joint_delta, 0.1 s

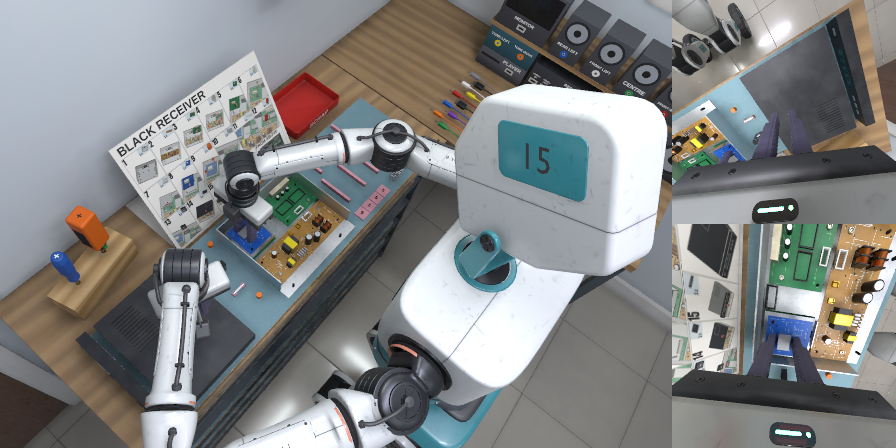R joints 88 -14 -96 44 92 -85 -34, 521 94 66, 0 -1 -100, -100 -5 0, 32. L joints 108 67 -104 114 95 -85 28, 429 313 144, 8 -3 -100, 30 95 0, 19. Torso joints 338. Base. Camera 108 455 1109, 23 -44 -87, -75 -65 14

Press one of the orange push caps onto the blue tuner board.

R510503507502503490499500 L493479503482507502467506 B500500500
